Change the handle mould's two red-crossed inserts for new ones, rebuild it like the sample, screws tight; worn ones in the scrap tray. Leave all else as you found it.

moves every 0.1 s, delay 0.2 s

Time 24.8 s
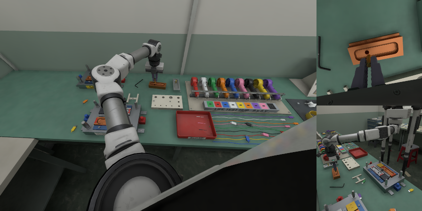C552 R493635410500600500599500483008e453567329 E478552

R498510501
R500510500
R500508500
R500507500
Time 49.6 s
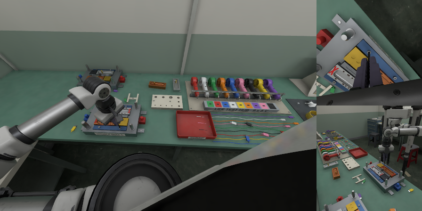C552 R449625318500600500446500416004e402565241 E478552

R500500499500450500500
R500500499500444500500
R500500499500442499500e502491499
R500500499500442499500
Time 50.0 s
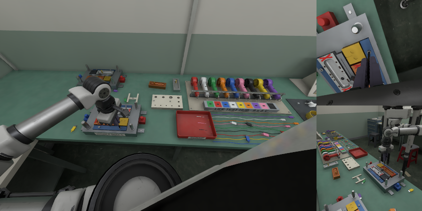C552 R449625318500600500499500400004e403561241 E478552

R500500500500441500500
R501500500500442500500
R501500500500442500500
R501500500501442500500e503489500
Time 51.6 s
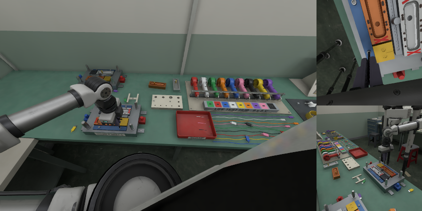C552 R450625318499600500489500599004e405549241 E478552

hold
hold
hold
R500496500501503501500
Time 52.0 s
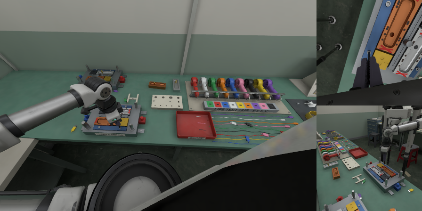C552 R450626318500600499450501586004e406548242 E478552

R499492500501507501500
R499489500500518500500
R498489500500531500500
R493493500500545500500
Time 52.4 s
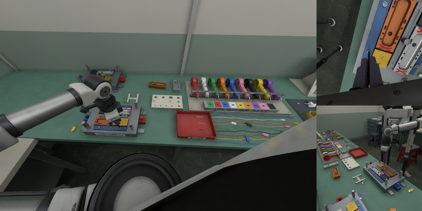C552 R449622318500600500465500594004e406548241 E478552

R488497500499554500500
R485500500499558500500
R485500500500560500500e495522491
R484500499500561500500e496522491
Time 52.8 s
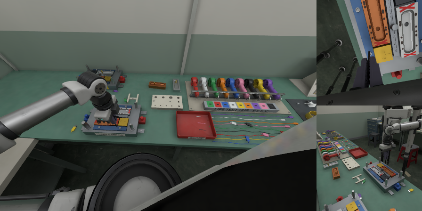C552 R446621318500600500528500596004e405553239 E478552

R484500500500561500500e497520493
R484500500500561501500
R485500500500561501500
R484500500499561501500
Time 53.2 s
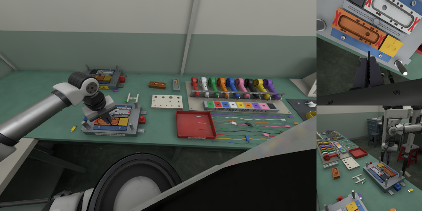C552 R439621319500600500590500543004e403561235 E478552

R484501501499561500500
R484501501499561500500
R485500501500561500500
R484499501500561500500
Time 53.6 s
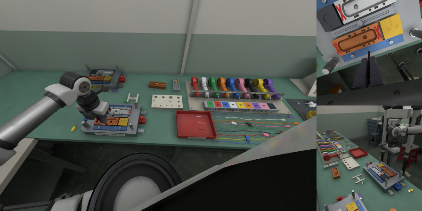C552 R433621319500600500592500460004e403566233 E478552

R484500501500561500500
R484500501499561500500
R485500501499560500500
R487501501500559500500e500512501
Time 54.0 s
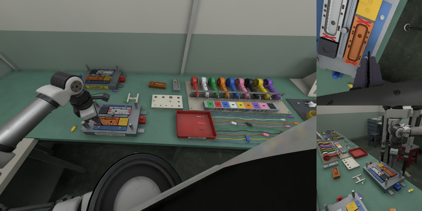C552 R426621319500600500521500402004e403570232 E478552

R489503501500555500500
R492505501500544500500
R496505500500531501500
R499505500500516500500
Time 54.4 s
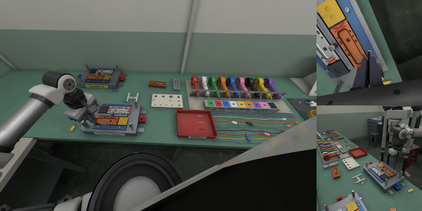C552 R422620320500600500458500409004e402573232 E478552

R500502500500506500500
hold
hold
hold
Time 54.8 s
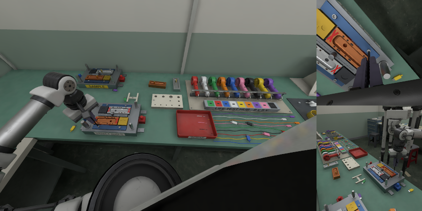C552 R421621320500600500446500416004e402574232 E478552

R500502500
R501504500500501500500
R501505501
R500505501
R500504500
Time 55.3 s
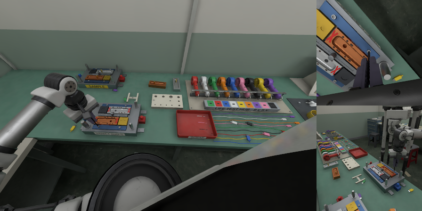C552 R422623320500600500445500417004e402574232 E478552

R500503500
R500502500
hold
hold
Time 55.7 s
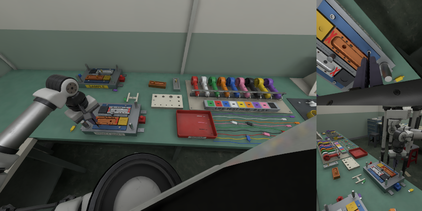C552 R422624320500600500445500417004e402575232 E478552

R500501500500490500500
R500500499500479500500
R500500499500463500500
R500500499500450500500
R500500499500443500500
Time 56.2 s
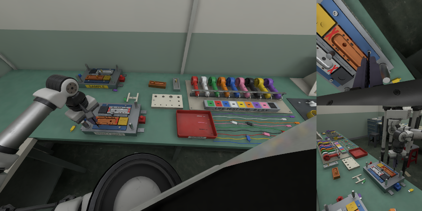C552 R422624320500600500461500408004e402574232 E478552

R500500499500442500500
R500500499500442499500e501497500
R501500500500441500500
R501500500500441500500
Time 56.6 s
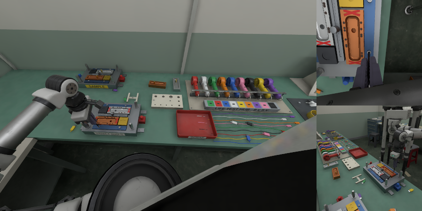C552 R422624320500600500538500407004e403571231 E478552

R501500500500442500500
R501500500501442500500e500497498
R501500500501441500500
R501500501500441500500
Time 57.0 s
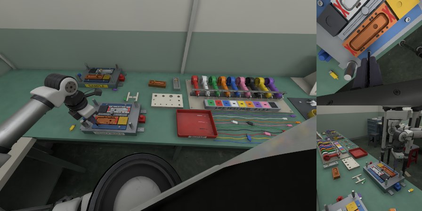C552 R422622319500600500593500464004e403568231 E478552

R501500501500441500500
R500500501500442500500
R500500501501442500500
R500500501501442500500
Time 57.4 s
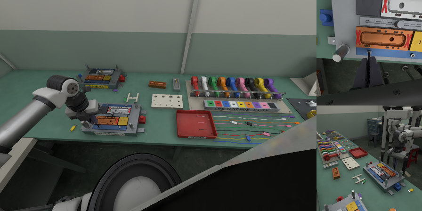C552 R422624319500600499590501544004e403566231 E478552

R500500501500441501500
R500500501500441501500e501492501
R500500501500441501500
R499500501501442500500
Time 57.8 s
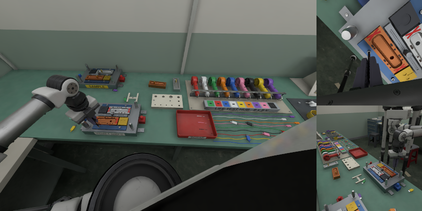C552 R422624320500600499530500595004e404562231 E478552

R499500501500446500500
R499500501500464500500
R500500501500485501500
hold
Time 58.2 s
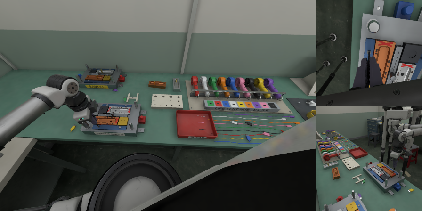C552 R422624320501600500455501589004e404558232 E478552

hold
hold
R499496500500503500500
R500491500500507500500
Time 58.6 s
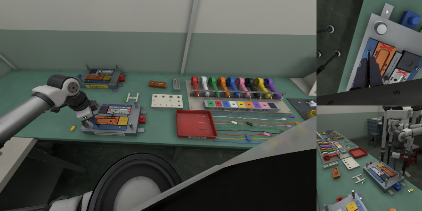C552 R422624320500600500450500587004e404558232 E478552

R500488501500518500500
R500489503500530500500
R500494509500544500500
R501498515500554500500e495513515
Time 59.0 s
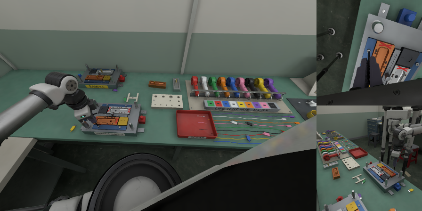C552 R422620320500600500472500596004e404557232 E478552

R501500518500559500500e495514519
R501500519500560500500e495515519
R500500519500561500500
R501500519500561500500
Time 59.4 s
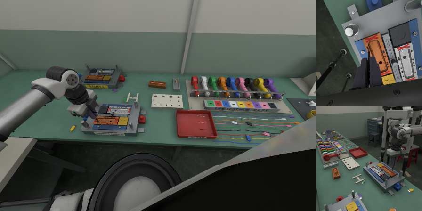C552 R422619326500600500538500592004e403562239 E478552

R500500519500561500500
R500500519501561500500
R501500519501561500500
R501500518500561500500
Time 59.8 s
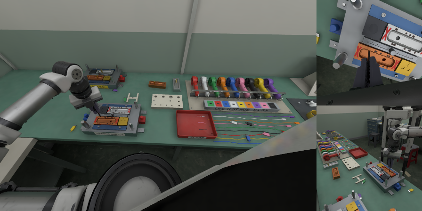C552 R423619335500600500598500522004e402566247 E478552

R501500519500561500500
R500501519500561500500
R500500519500560500500e501508519
R501500519500560500500e502507521
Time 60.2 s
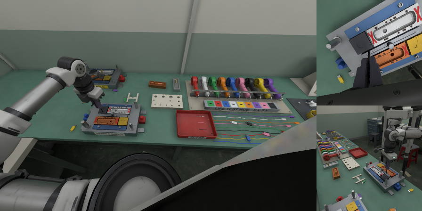C552 R423619342500600500587500450004e402569255 E478552

R501500519500561500500e502507519
R501500520500561500500
R501501519500559500500
R501503516500555500500
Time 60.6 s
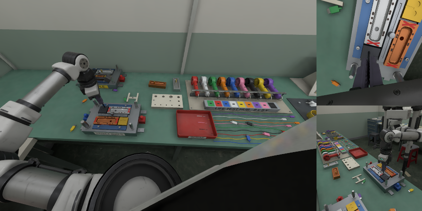C552 R423619349500600500520500402004e403571263 E478552

R500505510501544500500
R500506505501531500500
R500504501500516500500
R500502500500506500500
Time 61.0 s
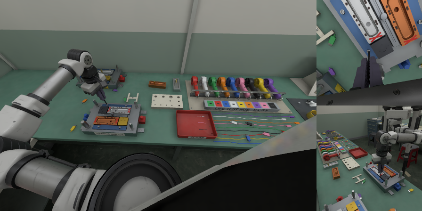C552 R423621355500600500453500412004e403573267 E478552

hold
R500500500
hold
hold
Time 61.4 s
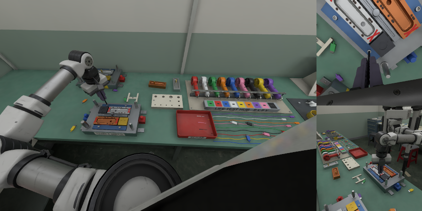C552 R424622355500600500445500417004e403573267 E478552

R499501500
R498502500
R499503500
R500503500
R500504500
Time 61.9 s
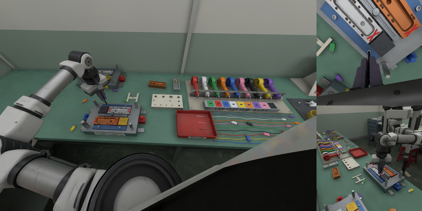C552 R423623355500600500445500417004e403573267 E478552

R500504500
R500504500
R500503500
hold
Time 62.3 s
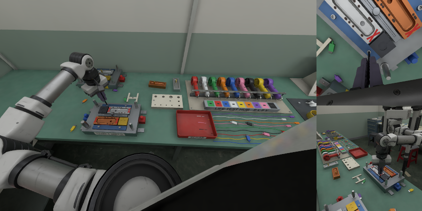C552 R423624355500600500445500417004e403574267 E478552

hold
R500501500499490500500
R500500500500478500500
R500500499500462500500
R500500499500450500500
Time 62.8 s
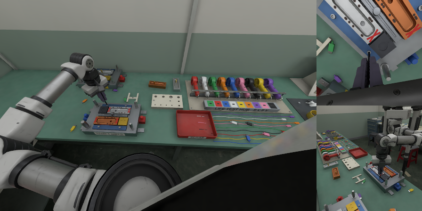C552 R423624355500600500452500412004e403574267 E478552

R500500499500444500500e500501500
R500500499500442500500
R500500499500442500500
R501500499500442500500
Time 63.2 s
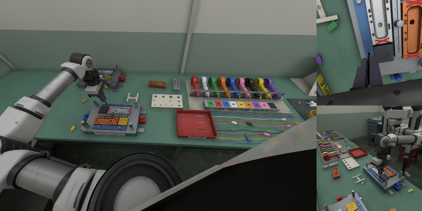C552 R423624355500600500519500402004e403573267 E478552

R501500500500442500500
R501500500500441500500
R501500500500441500500
R501500500500441500500e500499500
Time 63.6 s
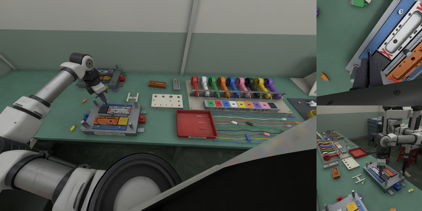C552 R423624355500600500584500446004e403572267 E478552

R501500500500442500500
R501500501500442500500
R501500501500442500500
R500500501500441500500
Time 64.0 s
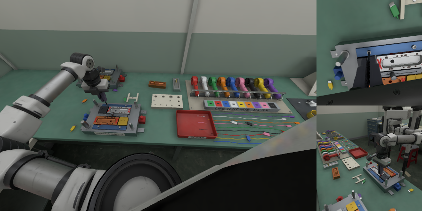C552 R424624354500600500597500524004e403571267 E478552

R500500501501441500500e500500500
R500500501501441501500
R500500501500442501500
R500500501500442500500
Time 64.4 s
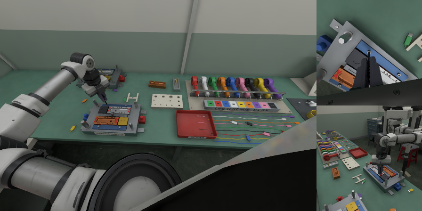C552 R424624355500600500539500592004e403570267 E478552

R500500501500441500500
R499500501500445500500
R499500501500464501500
hold
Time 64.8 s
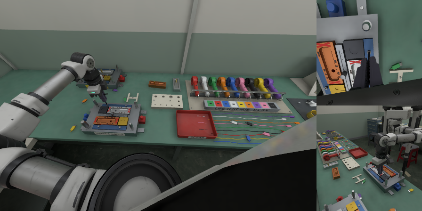C552 R424624355500600500470500595004e404567267 E478552

hold
R500500500500500500500
hold
hold
R500496500500503500500
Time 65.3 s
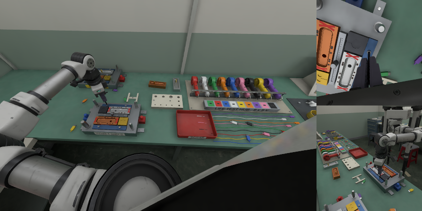C552 R424624355500600500450500587004e404567267 E478552

R500492500500507500500
R500489500500518500500
R502489499500531500500e500501500
R507493499500544500500
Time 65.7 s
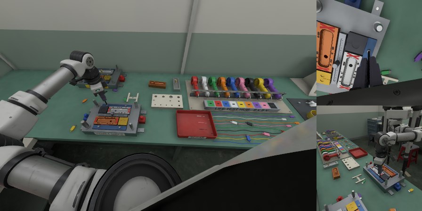C552 R424621355500600500460500592004e404566267 E478552

R512497499500554500500
R514499499500559500500
R515500499500560500500
R515500499500560500500
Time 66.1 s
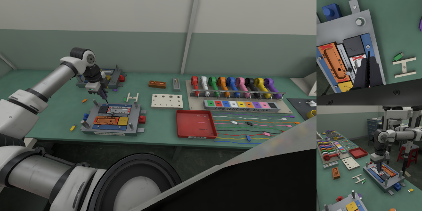C552 R428619355500600500529500596004e404567268 E478552

R515500499500561500500
R514500499500561500500
R515501499500561500500e500508503
R514500499500561500500e501508506
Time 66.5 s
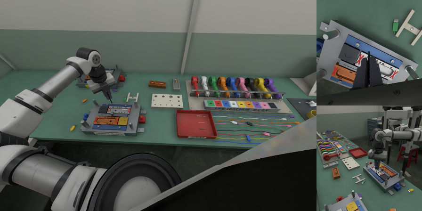C552 R434619354499600500595500532004e404568269 E478552

R514500499500561500500e501508506
R514500500500560499500
R515500500499560500500
R515500500499561500500
